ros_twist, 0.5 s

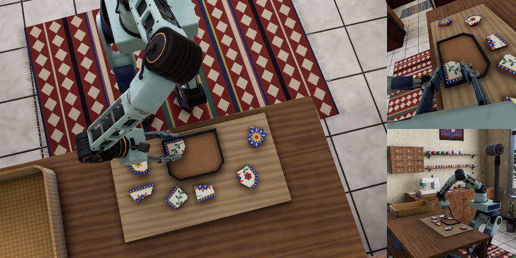R 441 -19 51, 8 73 -67, 99 -11 0, 55. Camera 638 -12 1062, -23 7 -97, 27 96 1

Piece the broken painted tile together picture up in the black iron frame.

twist: {linear: {x: 0.010, y: 0.000, z: 0.033}, angular: {x: 0.00, y: 0.00, z: -0.03}}
gripper: {position: 0.055}
